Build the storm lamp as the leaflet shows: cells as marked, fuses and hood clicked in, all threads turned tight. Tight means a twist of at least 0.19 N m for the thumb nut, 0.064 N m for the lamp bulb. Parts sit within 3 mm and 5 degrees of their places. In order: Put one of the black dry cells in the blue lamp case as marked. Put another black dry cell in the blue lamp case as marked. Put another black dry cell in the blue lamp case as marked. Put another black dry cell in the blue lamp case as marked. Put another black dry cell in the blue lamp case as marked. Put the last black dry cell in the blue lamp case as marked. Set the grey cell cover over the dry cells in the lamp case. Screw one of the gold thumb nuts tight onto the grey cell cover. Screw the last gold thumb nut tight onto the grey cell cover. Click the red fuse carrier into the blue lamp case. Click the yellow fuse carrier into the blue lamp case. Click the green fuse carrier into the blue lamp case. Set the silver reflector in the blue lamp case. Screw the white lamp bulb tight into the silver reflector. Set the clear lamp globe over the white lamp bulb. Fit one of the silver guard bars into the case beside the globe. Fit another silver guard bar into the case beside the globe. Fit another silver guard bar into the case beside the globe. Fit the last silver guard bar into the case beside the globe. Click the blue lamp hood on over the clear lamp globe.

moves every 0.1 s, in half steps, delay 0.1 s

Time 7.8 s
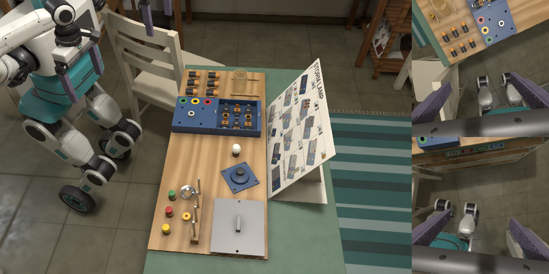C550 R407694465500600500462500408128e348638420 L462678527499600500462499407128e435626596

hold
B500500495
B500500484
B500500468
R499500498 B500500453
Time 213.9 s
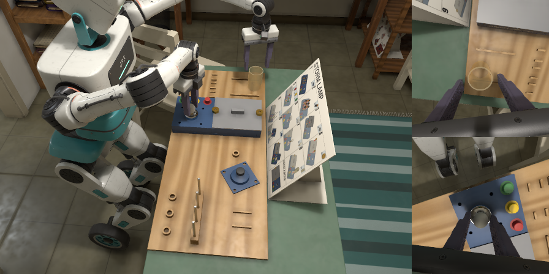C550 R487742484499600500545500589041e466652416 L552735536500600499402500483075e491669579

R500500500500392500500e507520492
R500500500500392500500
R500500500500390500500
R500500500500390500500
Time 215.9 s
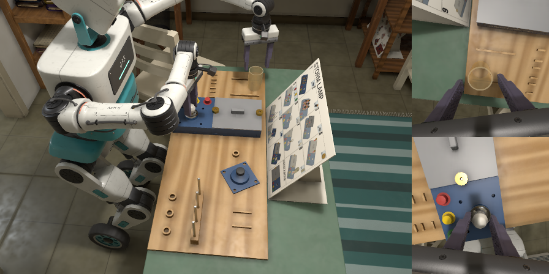C550 R487742484500600500457500410041e472671411 L552735536500600499402500483075e491669579

R500502500500592500500
R500502500500612500500
R500500500500614500496
R500500500500614500500
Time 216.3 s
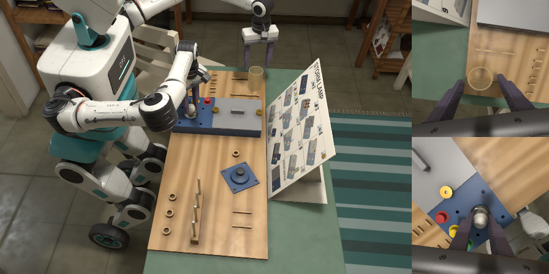C550 R487742484500600500420500439031e471668411 L552735536500600499402500483075e491669579

R500500500500614500500
R500500500500614500500e492474503
R500500500499614498500
R500500500499614498500
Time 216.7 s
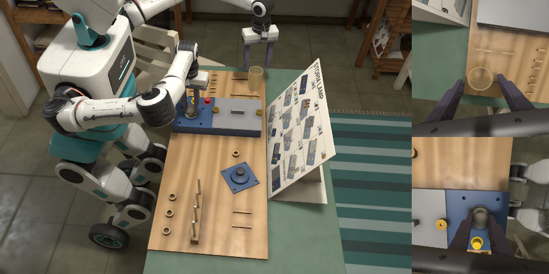C550 R487742484500600500402500521031e470663412 L552735536500600499402500483075e491669579

R500500500500614500500
R500500500500614500500
R500500500500614500500
R500500500500614500500e488468511
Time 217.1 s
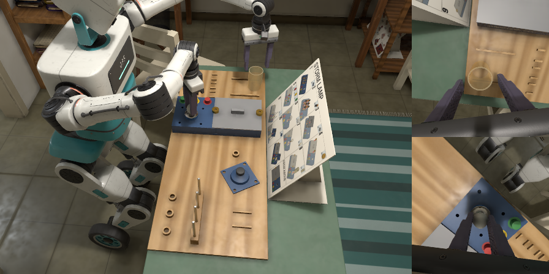C550 R487742484499600500462500592031e469659413 L552735536500600499402500483075e491669579

R500500500500614500500
R500500500500614500500
R500500500498614501500
R500500500498614501500
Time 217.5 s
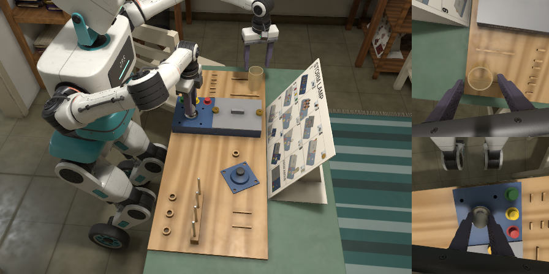C550 R487742484500600501535500594031e466652416 L552735536500600499402500483075e491669579

R500500500500608500500
R502500499500582500500
R500500497500550500500
R500500500498524501500
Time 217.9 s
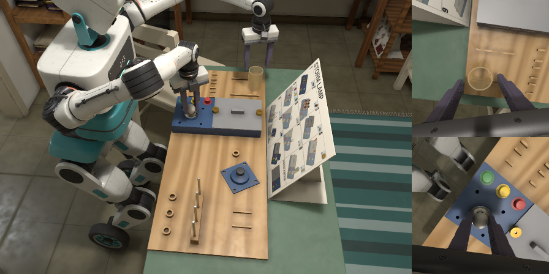C550 R487742484500600501593500536032e464647418 L552735536500600499402500483075e491669579

hold
R500500500500504500500
hold
hold
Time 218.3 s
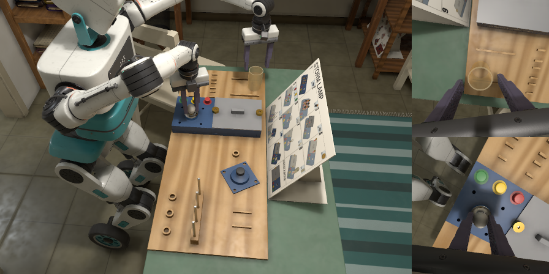C550 R487742484500600500596500526031e463646419 L552735536500600499402500483075e491669579

R500500500500524500500
R500500500500542500500
R500500500500532500500
hold
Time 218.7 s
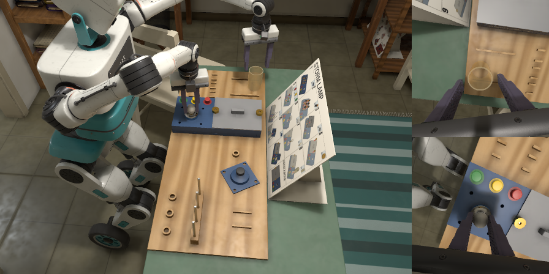C550 R487742484500600500599500512032e462644420 L552735536500600499402500483075e491669579

R500500500500504500500
hold
R500500500500502500510
hold
hold
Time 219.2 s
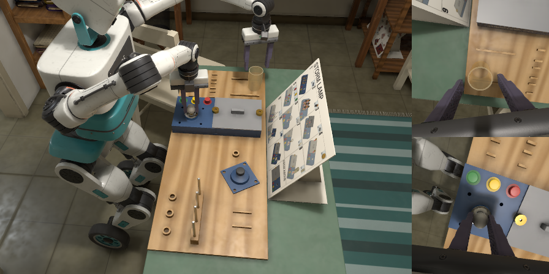C550 R487742484500600501600500507031e462644420 L552735536500600499402500483075e491669579

hold
R500494500 L500502500
R500472500 L500516500
R500444497 L500530500503502500500
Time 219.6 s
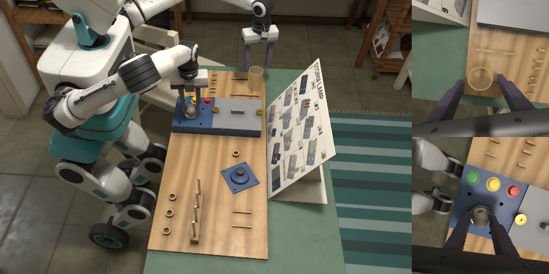C550 R487741484500600501600500506041e462644420 L552735536500600499402500483075e491669579

R501418484 L502536499
R504406465 L500536497500500500500
R507422432 L500532500
R509448404 L500528500
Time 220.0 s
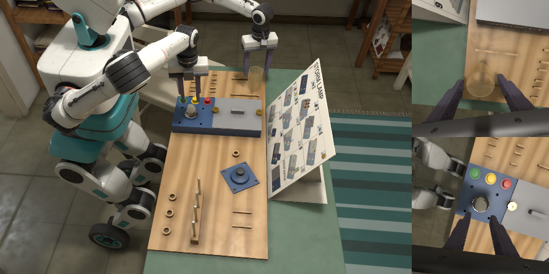C550 R488723479500600501600500506041e457638415 L552743536500600500401500483075e491673579

R511476387498500501500 L500516500
R512492382
R511504380e458514419 L500500500
R511508380
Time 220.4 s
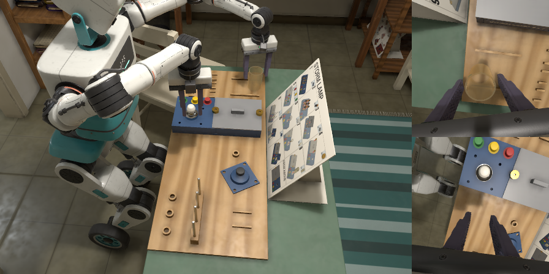C550 R490718454500600501600500506041e448638396 L552746536500600500401500483075e492674579

R511510383
R512512382
R511514380
R512514382
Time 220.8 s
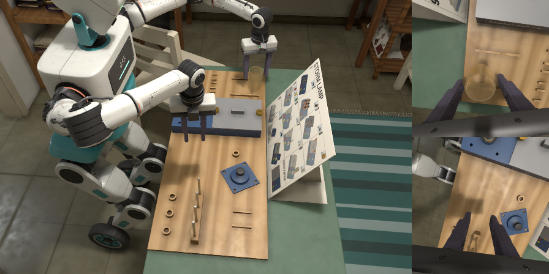C550 R493721428500600501600500506041e439644379 L552746536500600500401500483075e492674579

R511514387
R510516396e467524465
R508518420e477518475
R506516444e487524480
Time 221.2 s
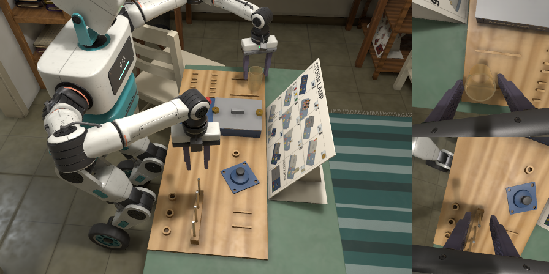C550 R495724407500600501600500506041e430651369 L552746536500600500401500483075e492674579

R503510470
hold
hold
hold
